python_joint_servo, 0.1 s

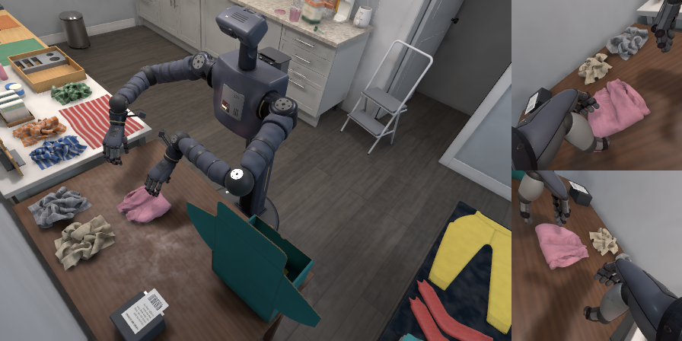R joints 40 59 -43 111 68 -61 5, 516 -237 118, -2 5 -100, 81 59 1, 57, tips 15 11 124, 21 83 125, 4 83 125, -12 83 121, -28 85 109. L joints 76 19 -95 111 37 -87 98, 487 -17 103, 0 -5 -100, -100 -3 0, 60, tips 15 -9 124, 21 -84 125, 4 -84 125, -13 -85 121, -28 -87 109. Torso joints 703. Base. Camera 877 757 1057, -56 -43 -71, -69 72 11
right.servo_j([0.692, 1.032, -0.759, 1.930, 1.194, -1.062, 0.079])
right.gripper.move(0.057)
right.move_thumb(0.015, 0.011, 0.124)
right.move_index(0.021, 0.083, 0.125)
right.move_middle(0.004, 0.083, 0.125)
right.move_ring(-0.012, 0.083, 0.121)
right.move_little(-0.028, 0.085, 0.109)
left.servo_j([1.325, 0.337, -1.659, 1.938, 0.643, -1.521, 1.705])
left.gripper.move(0.060)
left.move_thumb(0.015, -0.009, 0.124)
left.move_index(0.021, -0.084, 0.125)
left.move_middle(0.004, -0.084, 0.125)
left.move_ring(-0.013, -0.085, 0.121)
left.move_little(-0.028, -0.087, 0.109)
torso.move(0.703)
base.move(0.000, 0.000, 0.000)

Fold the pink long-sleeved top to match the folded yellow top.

right.servo_j([0.691, 1.032, -0.759, 1.929, 1.194, -1.062, 0.080])
right.move_index(0.021, 0.082, 0.125)
right.move_little(-0.028, 0.086, 0.109)
left.servo_j([1.325, 0.337, -1.659, 1.937, 0.643, -1.520, 1.704])
left.gripper.move(0.061)
